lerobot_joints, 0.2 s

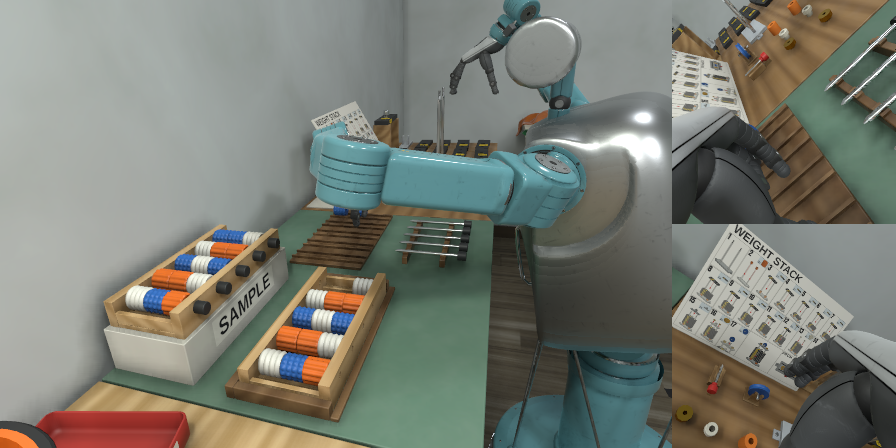R joints 138 60 -56 117 98 -116 57, 440 -281 317, 0 0 -100, 100 0 0, 96, tips 15 -12 123, 21 106 124, 4 106 125. L joints 133 54 -109 110 118 -52 -25, 531 162 81, -1 1 -100, -30 96 1, 29, tips 15 -16 124, 15 -77 125, 6 -44 74. Torso joints 106. Base. Camera -10 939 447, 58 -73 -37, -80 -60 -7
{"right_j1.pos": 138.2, "right_j2.pos": 60.1, "right_j3.pos": -55.9, "right_j4.pos": 116.5, "right_j5.pos": 98.4, "right_j6.pos": -115.7, "right_j7.pos": 57.0, "right_grip.pos": 100, "right_thumb_x.pos": 15.0, "right_thumb_y.pos": -12.0, "right_thumb_z.pos": 123.1, "right_index_x.pos": 21.2, "right_index_y.pos": 105.6, "right_index_z.pos": 124.3, "right_middle_x.pos": 4.0, "right_middle_y.pos": 106.3, "right_middle_z.pos": 125.3, "left_j1.pos": 133.0, "left_j2.pos": 54.2, "left_j3.pos": -108.8, "left_j4.pos": 109.8, "left_j5.pos": 117.8, "left_j6.pos": -52.2, "left_j7.pos": -25.4, "left_grip.pos": 30, "left_thumb_x.pos": 14.9, "left_thumb_y.pos": -16.5, "left_thumb_z.pos": 124.1, "left_index_x.pos": 15.2, "left_index_y.pos": -77.1, "left_index_z.pos": 125.4, "left_middle_x.pos": 6.5, "left_middle_y.pos": -44.0, "left_middle_z.pos": 73.9, "t1.pos": 106.4, "forward.pos": 0.0, "left.pos": 0.0, "turn_left.pos": 0.0}

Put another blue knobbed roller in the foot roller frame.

{"right_j1.pos": 138.1, "right_j2.pos": 60.2, "right_j3.pos": -56.0, "right_j4.pos": 116.6, "right_j5.pos": 98.4, "right_j6.pos": -115.6, "right_j7.pos": 57.0, "right_grip.pos": 100, "right_thumb_x.pos": 15.0, "right_thumb_y.pos": -12.0, "right_thumb_z.pos": 123.1, "right_index_x.pos": 21.2, "right_index_y.pos": 105.6, "right_index_z.pos": 124.3, "right_middle_x.pos": 4.0, "right_middle_y.pos": 106.3, "right_middle_z.pos": 125.3, "left_j1.pos": 130.8, "left_j2.pos": 44.0, "left_j3.pos": -108.2, "left_j4.pos": 101.9, "left_j5.pos": 118.1, "left_j6.pos": -49.4, "left_j7.pos": -23.8, "left_grip.pos": 30, "left_thumb_x.pos": 15.1, "left_thumb_y.pos": -17.0, "left_thumb_z.pos": 124.2, "left_index_x.pos": 15.4, "left_index_y.pos": -76.8, "left_index_z.pos": 125.4, "left_middle_x.pos": 6.5, "left_middle_y.pos": -44.0, "left_middle_z.pos": 74.0, "t1.pos": 106.9, "forward.pos": 0.0, "left.pos": 0.0, "turn_left.pos": 0.0}
